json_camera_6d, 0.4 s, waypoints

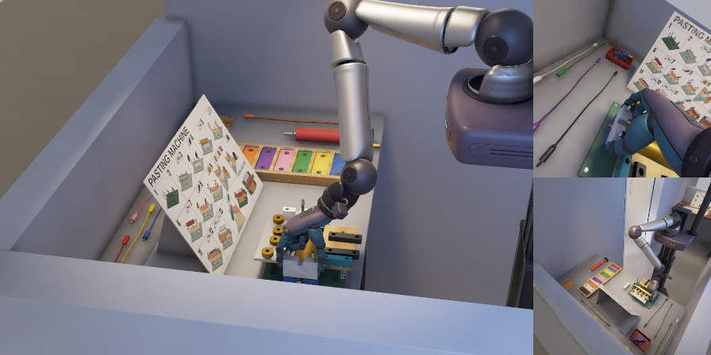R 72 187 1672, -2 93 36, -98 -9 16, 49, tips 17 2 125, 16 87 126, 6 45 63, -10 42 56, -22 41 51. Base. Camera 1156, -3 -84 -54
{"arm": {"position": [0.072, 0.187, 1.672], "rotation": [-0.178, 0.350, -0.920, -0.984, -0.086, 0.157], "gripper": 0.049, "thumb": [0.017, 0.002, 0.125], "index": [0.016, 0.087, 0.126], "middle": [0.006, 0.045, 0.063], "ring": [-0.010, 0.042, 0.056], "little": [-0.022, 0.041, 0.051]}, "base": [0.000, 0.000, 0.000]}

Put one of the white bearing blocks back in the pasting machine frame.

{"arm": {"position": [0.072, 0.189, 1.673], "rotation": [-0.177, 0.350, -0.920, -0.984, -0.086, 0.157], "gripper": 0.034, "thumb": [0.018, 0.032, 0.123], "index": [0.017, 0.059, 0.122], "middle": [0.006, 0.045, 0.063], "ring": [-0.010, 0.043, 0.056], "little": [-0.022, 0.041, 0.051]}, "base": [0.000, 0.000, 0.000]}
